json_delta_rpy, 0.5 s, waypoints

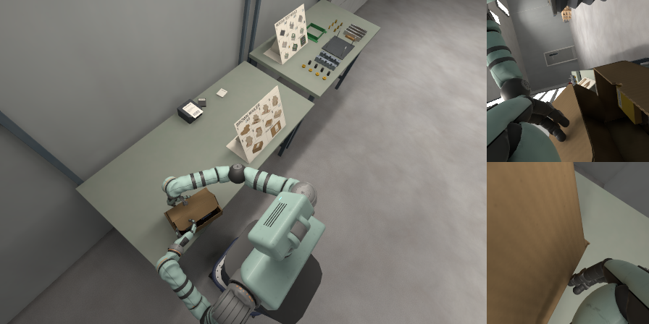R 519 38 885, -20 -50 -84, 44 72 -53, 80, tips 13 -7 104, 17 87 105, 4 85 105. L 403 120 938, 73 -46 -50, 39 89 -25, 57, tips 12 -5 104, 17 -81 103, 4 -69 104. Base. Camera 126 236 2045, 22 -44 -87, -78 -62 11

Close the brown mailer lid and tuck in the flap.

{"right": {"position": {"x": -2.8, "y": -1.4, "z": -5.7}, "rotation": {"roll": 6.2, "pitch": -3.4, "yaw": -9.5}, "grip": 0.97, "thumb": {"thumb_x": 0.1, "thumb_y": -0.7, "thumb_z": -0.2}, "index": {"index_x": 1.1, "index_y": -4.8, "index_z": 0.6}, "middle": {"middle_x": 0.0, "middle_y": 0.1, "middle_z": 0.0}}, "left": {"position": {"x": -4.0, "y": 6.1, "z": -32.4}, "rotation": {"roll": 0.2, "pitch": 1.1, "yaw": 0.4}, "grip": 0.37, "thumb": {"thumb_x": 2.0, "thumb_y": -18.6, "thumb_z": -1.5}, "index": {"index_x": 0.0, "index_y": 21.0, "index_z": 0.8}, "middle": {"middle_x": -0.3, "middle_y": 4.5, "middle_z": 0.2}}}
